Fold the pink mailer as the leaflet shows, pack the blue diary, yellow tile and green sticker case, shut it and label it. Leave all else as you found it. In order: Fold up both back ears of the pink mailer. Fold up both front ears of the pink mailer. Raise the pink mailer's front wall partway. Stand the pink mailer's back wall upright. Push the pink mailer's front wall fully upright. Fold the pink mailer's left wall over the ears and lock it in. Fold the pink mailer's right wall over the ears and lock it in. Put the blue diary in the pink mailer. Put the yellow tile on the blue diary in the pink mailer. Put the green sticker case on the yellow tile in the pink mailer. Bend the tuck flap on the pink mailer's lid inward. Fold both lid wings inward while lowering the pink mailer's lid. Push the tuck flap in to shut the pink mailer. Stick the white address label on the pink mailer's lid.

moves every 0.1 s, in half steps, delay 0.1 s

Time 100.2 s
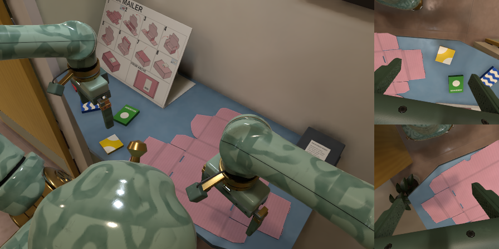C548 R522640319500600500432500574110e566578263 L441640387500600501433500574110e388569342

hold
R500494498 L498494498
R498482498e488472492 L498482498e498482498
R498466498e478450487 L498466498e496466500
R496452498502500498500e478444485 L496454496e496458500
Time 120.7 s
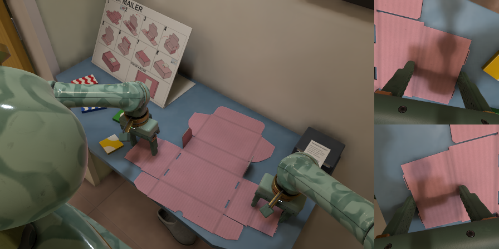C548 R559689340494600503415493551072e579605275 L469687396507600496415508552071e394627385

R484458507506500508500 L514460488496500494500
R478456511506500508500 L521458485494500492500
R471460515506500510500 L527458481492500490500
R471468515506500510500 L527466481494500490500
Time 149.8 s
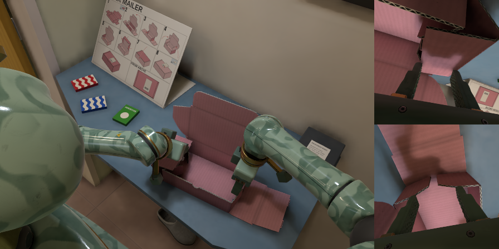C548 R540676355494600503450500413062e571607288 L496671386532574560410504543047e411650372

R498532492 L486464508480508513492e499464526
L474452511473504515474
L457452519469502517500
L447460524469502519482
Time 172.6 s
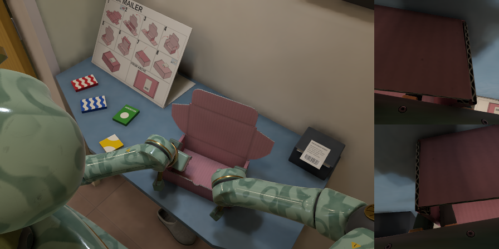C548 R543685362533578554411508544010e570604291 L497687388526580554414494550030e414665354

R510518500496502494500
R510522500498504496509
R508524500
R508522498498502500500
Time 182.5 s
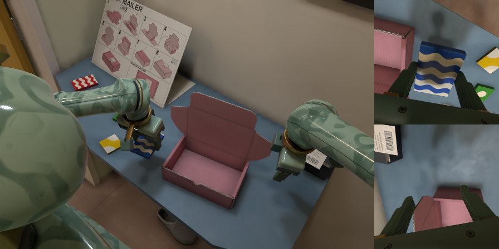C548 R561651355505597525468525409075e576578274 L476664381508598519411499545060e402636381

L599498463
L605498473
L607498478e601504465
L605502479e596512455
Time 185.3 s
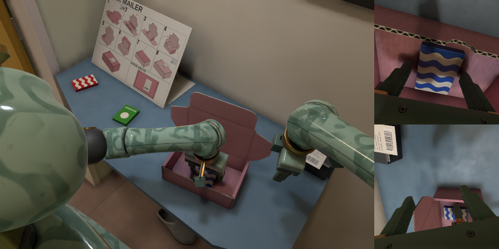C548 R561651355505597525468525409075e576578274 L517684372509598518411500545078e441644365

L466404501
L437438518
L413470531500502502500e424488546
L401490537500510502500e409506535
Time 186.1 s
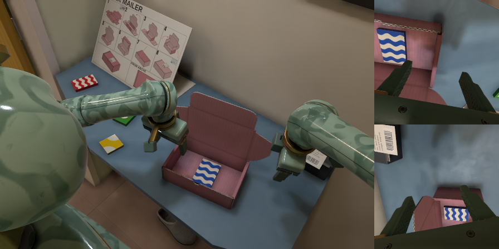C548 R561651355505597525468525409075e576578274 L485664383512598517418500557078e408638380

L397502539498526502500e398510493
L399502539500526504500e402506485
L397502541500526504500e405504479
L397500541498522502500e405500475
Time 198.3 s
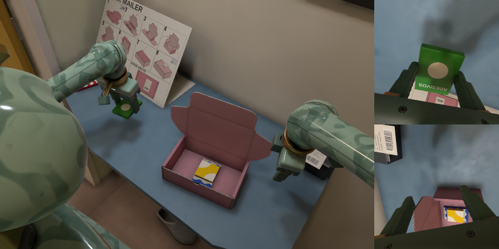C548 R561651355505597525468525409075e576578274 L457665417509598517412500548058e390638379

L553494400500496500500e522496507
L555496402500496498500e532494509
L563496408e548492510
L573498416500498500500e568492508
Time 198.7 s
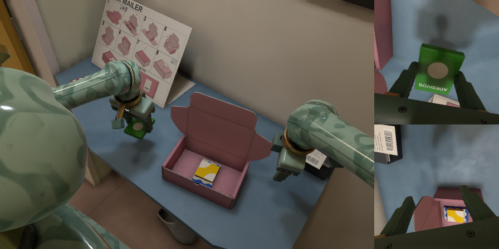C548 R561651355505597525468525409075e576578274 L469664396509598518411500546058e395637380

L584498431500498500500e584494503
L594498443e596496495
L598498451e598498487
L600498455e599498477
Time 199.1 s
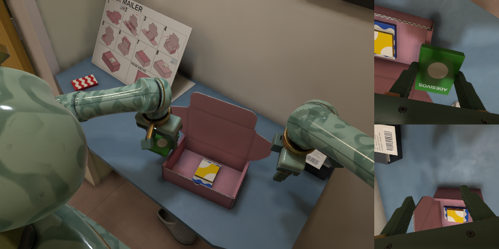C548 R561651355505597525468525409075e576578274 L488664382509598518411499545058e413635381

L599498457e597498469
L597502459e593500461
L585522471e576516452
L569538482
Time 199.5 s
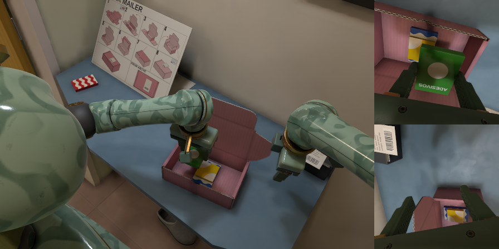C548 R561651355505597525468525409075e576578274 L510664373508598519411499545058e435634375

L536530493
hold
hold
hold
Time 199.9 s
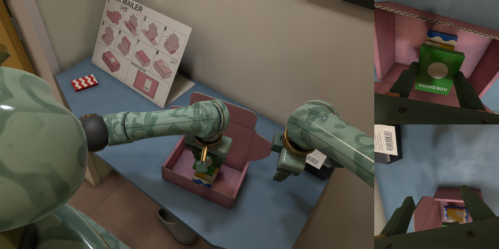C548 R561651355505597525468525409075e576578274 L517670372509598519411500545058e443638368

L502520502
L502542504
L500552502
L500552500
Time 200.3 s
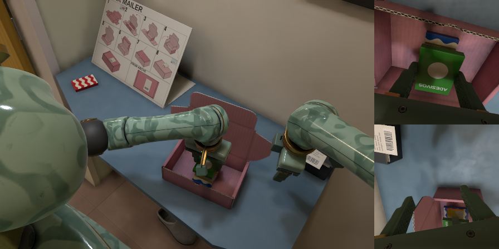C548 R561651355505597525468525409075e576578274 L517676373509598519411500545058e443640367

L500534498
L498516498500500500518
L498504500
hold
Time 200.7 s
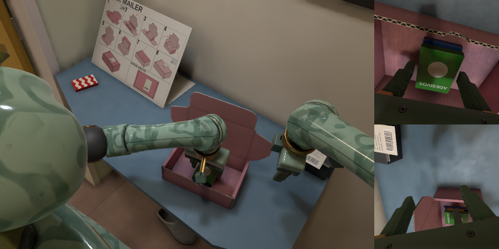C548 R561651355505597525468525409075e576578274 L517682372509598518411500545076e441644365

L500500500
hold
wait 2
L494456500
L488416500
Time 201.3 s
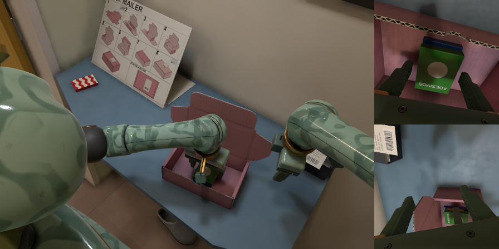C548 R561651355505597525468525409075e576578274 L517682372509598518411500545076e441644364

L486402500
L488400500500500500484
L488402500e500416546
L486402502500500500482
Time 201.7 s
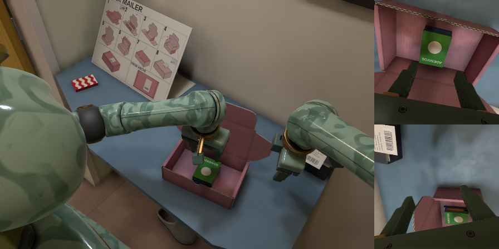C548 R561651355505597525468525409075e576578274 L515660373510598519411500545060e442633372

L486402506e495400538
L486400510498500502482e493396530
L485404518496500502500
L487410528496500502484
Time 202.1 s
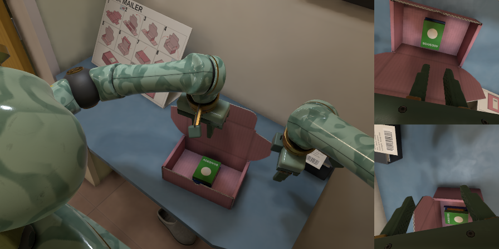C548 R561651355505597525468525409075e576578274 L512639374509598519411500545024e440612380

L487412538494500504500
L492420546494500504494e494424502
L512454562494500502500e512462492
L528486573496500502500e531494483
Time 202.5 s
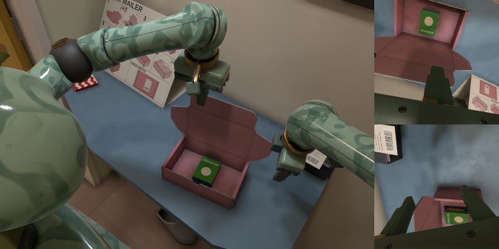C548 R561651355505597525468525409075e576578274 L510621384507599514411500545000e439595382

L520502547498500502500e524504487
L508502514e510506494
hold
L498500498
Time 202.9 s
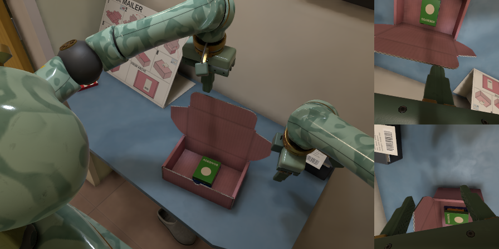C548 R561651355505597525468525409075e576578274 L513620392506599512410500545000e443594379

hold
hold
L500500500
hold
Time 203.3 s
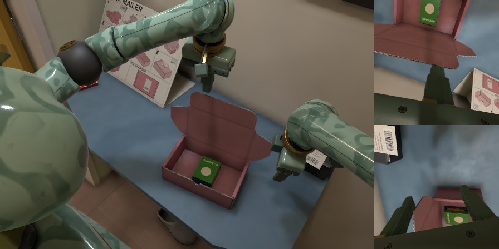C548 R561651355505597525468525409075e576578274 L513621392506599512410500545000e443595379

L500500498
hold
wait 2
L496514506492502504500
L494530510484502507500
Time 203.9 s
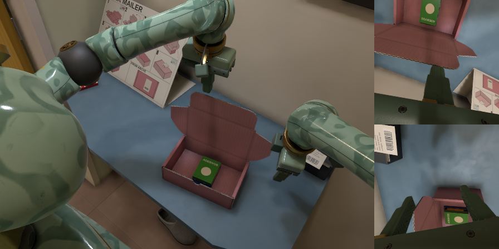C548 R561651355505597525468525409075e576578274 L513621392506599512411500545000e444595379

L496532508486502508500
L498524502492502506500
L492516488
L489516478502500500500
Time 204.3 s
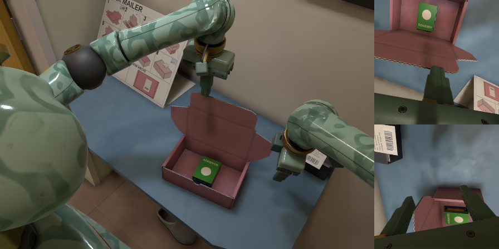C548 R561651355505597525468525409075e576578274 L513626394501600502411500546000e445596378

L485520473510498494500
L483524469516498491500
L481534465520500491500e463540519
L481546467522500491500
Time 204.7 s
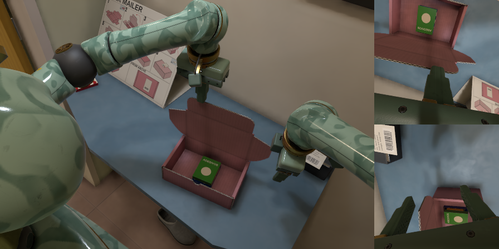C548 R561651354505597525468525409075e576578274 L510626387506599510411501545000e439598382

L485556473520500489500
L487556480518500489500
L489552482516500491500
L492552486516500493500
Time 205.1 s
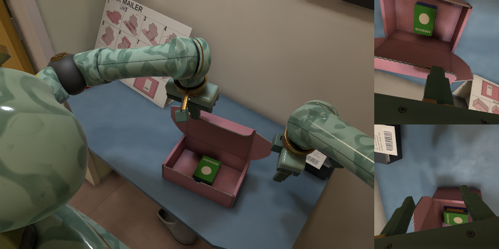C548 R561651355505597525468525409075e576578274 L506636381514595526411500546000e432607384

L496552496512500494500e490556494
L502550504508500494500
L506546512
L506536512
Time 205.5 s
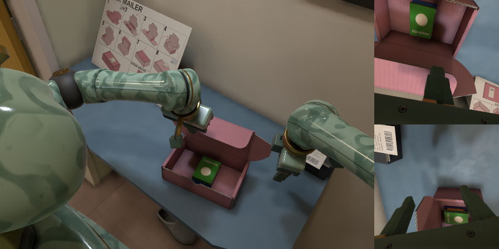C548 R561651355505597525468525409075e576578274 L506646380518592535411500546000e430618383

L496510496496500504500
L485486475490500506500
L477474459486500508500
L474472453482500509500
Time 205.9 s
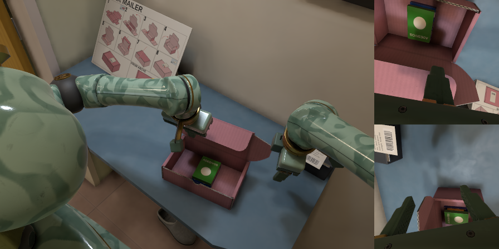C548 R561651355505597525468525409075e576578274 L504648378516594531411500546000e430616384

L483480467
hold
L498498498498500502500
hold
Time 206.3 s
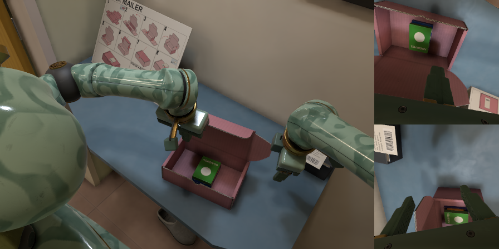C548 R561651355505597525468525409075e576578274 L502645372513596525411500546000e430612385

hold
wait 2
L500498498
hold
hold
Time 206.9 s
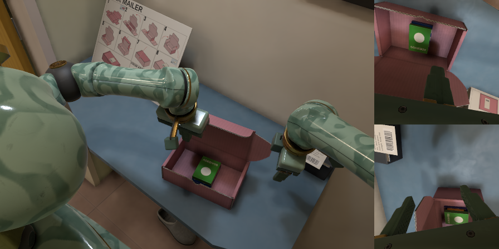C548 R561651355505597525468525409075e576578274 L501645372513596524411500546000e430612385

hold
L476498513504530504500e474520505
L453496526508562510500e452534508
L445496530510570512500e446534508
L445498530510572514513
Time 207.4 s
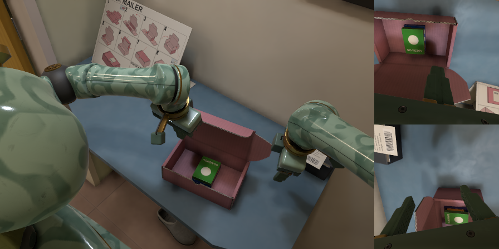C548 R561651355505597525468525409075e576578274 L495644376515596524429494570000e421617386

L447498530510572514500e440516508
L449498532512572512520
L451500536512572514500e442514502
L457506543510572514521e452518496
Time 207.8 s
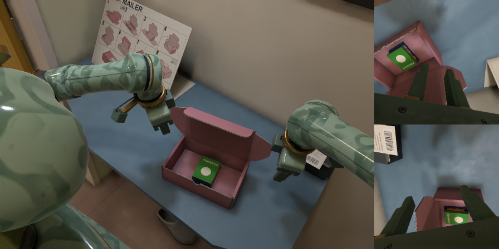C548 R561651355505597525468525409075e576578274 L485644382517596522471483594033e411621387

L472512549510572514500e468528493
L486520554512572514520e482530491
L496522556512572514500e496534488
L500522550510568512500e506532486
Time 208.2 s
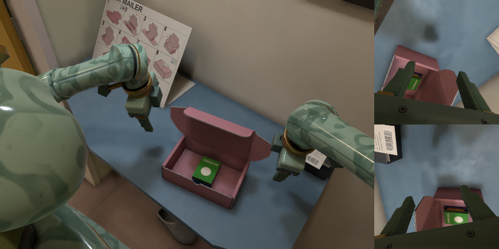C548 R561651355505597525468525409075e576578274 L478647392517597519526476594074e403626386

L501514530506542508500e504518492
hold
hold
hold
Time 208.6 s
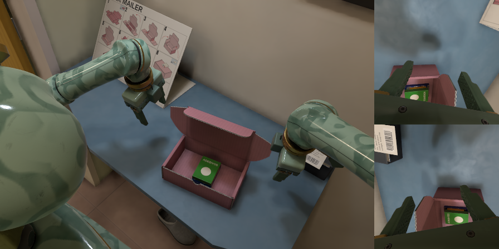C548 R561651355505597525468525409075e576578274 L478650400517597517556476579074e404630384

R513494536508502492500 L525496529512498498500
R528488575517502483500 L552492562524498495500
R533488589519502481500 L562490572526496495500
R527488581517502483500 L558490566524496497500
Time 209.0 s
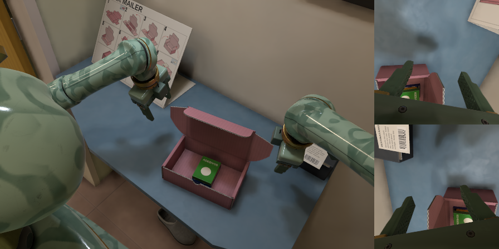C548 R564650363511595531469533411075e574578278 L484649406518595526555468577074e410632383

R508490552510502488500 L543492535518498497500e547512486
R489494524 L524496503
R482496509 L516498491
R484498505 L514496488
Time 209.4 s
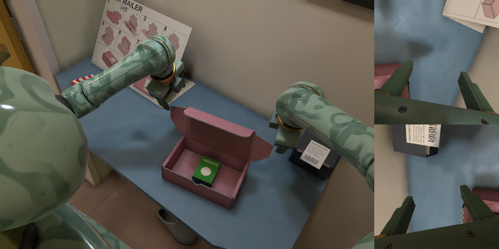C548 R566649375519591537471541414075e570579286 L493648415519591537553458574074e420634380

R484500495 L507498484
R480502485e502488488 L499500474
R475502477502500502500e502486488 L495502466
R473504475 L497502464
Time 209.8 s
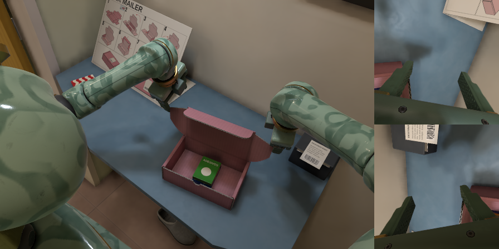C548 R563649373520590537472542414075e570577285 L493648411519590539554458573075e420634380

R473506477 L499504464
R471508477 L499504462
R467506481502500506500 L503504462496500496500
R464504485504498508500 L509504462494502492500
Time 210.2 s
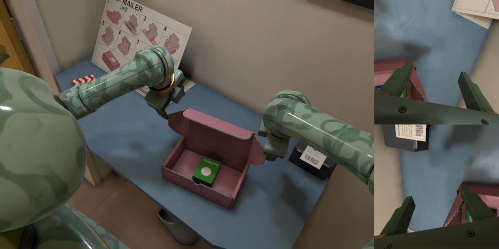C548 R558649368520590538472542414075e570576283 L492648404519590538554458573074e418634381

R462502491506496510500 L515502462494504490500e504516490
R464500497506494512500 L521500469494504490500e508518488
R466500503506494512500 L523498475492504488500e510516488
R470498507506496510500 L523498481494504488500
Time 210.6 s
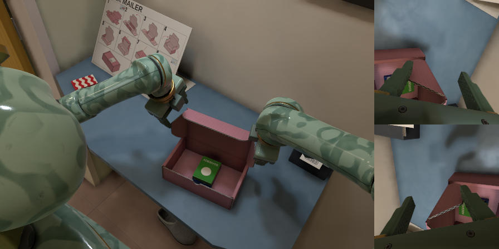C548 R551650366513590542472543414075e572576281 L495649397526590534553457573074e419637379

R482498505504498508500 L514498488
R494498502 L504498496498500498500
hold
hold
